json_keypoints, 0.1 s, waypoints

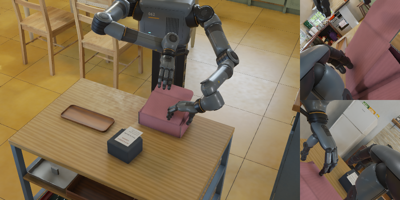R 516 106 202, 40 -3 -92, 91 13 39, 90, tips 16 -6 124, 28 100 125, 6 100 125, -17 100 121. L 623 194 95, -3 -27 -96, 13 95 -27, 69, tips 17 -3 123, 27 -88 124, 6 -90 125, -16 -90 121. Base. Camera 2045 381 1278, -78 -18 -60, -24 97 2
{"right": {"points": [467.9, 109.5, 312.0, 465.6, 98.7, 180.5, 565.6, 113.3, 223.4], "thumb": [16.4, -6.5, 123.8], "index": [28.4, 99.8, 124.7], "middle": [5.6, 99.7, 124.7], "ring": [-17.4, 100.3, 121.3]}, "left": {"points": [626.6, 225.9, 211.1, 628.9, 236.3, 83.5, 617.0, 151.4, 107.4], "thumb": [16.7, -3.3, 123.3], "index": [27.3, -87.8, 124.5], "middle": [5.6, -89.7, 124.6], "ring": [-16.5, -90.2, 121.1]}, "base": [0.0, 0.0, 0.000]}

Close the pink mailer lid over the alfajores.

{"right": {"points": [457.8, 128.3, 311.8, 457.2, 117.6, 180.3, 557.0, 117.4, 225.5], "thumb": [16.5, -7.3, 123.8], "index": [28.1, 98.9, 125.2], "middle": [5.6, 99.9, 124.7], "ring": [-17.5, 100.4, 120.5]}, "left": {"points": [636.8, 220.5, 213.5, 628.0, 235.4, 86.7, 629.8, 148.8, 107.7], "thumb": [16.9, -3.3, 123.1], "index": [27.6, -86.2, 124.4], "middle": [5.6, -89.9, 124.6], "ring": [-16.9, -90.4, 121.1]}, "base": [-0.2, 0.0, 0.000]}
